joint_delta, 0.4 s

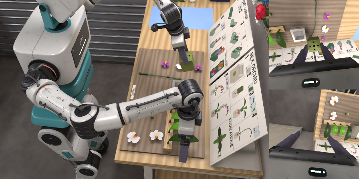R joints 108 38 -100 61 102 -98 23, 576 -318 219, 0 0 -100, 0 100 0, 128. L joints 120 19 -115 85 101 -80 65, 559 125 208, 27 16 -95, -10 98 14, 56. Torso joints 380. Base. Camera 549 -896 1149, -15 64 -75, 99 16 -6

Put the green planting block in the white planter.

R500501500502500501501500 L397404572286619434357490 T501 B500500500
